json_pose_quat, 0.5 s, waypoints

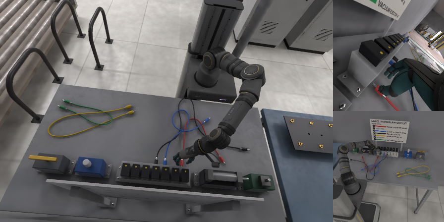R 593 -133 60, 17 1 -99, 8 -100 0, 29, tips 13 19 104, 20 60 106, 5 60 105. Base. Camera 804 -277 825, -52 6 -85, -7 99 11
{"arm": {"position": [0.593, -0.133, 0.060], "rotation": [0.003, -0.996, -0.041, -0.083], "gripper": 0.029, "thumb": [0.013, 0.019, 0.104], "index": [0.020, 0.060, 0.106], "middle": [0.005, 0.060, 0.105]}, "base": [0.000, 0.000, 0.000]}

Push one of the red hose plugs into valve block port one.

{"arm": {"position": [0.568, -0.134, 0.072], "thumb": [0.012, 0.018, 0.104], "index": [0.020, 0.060, 0.105]}}
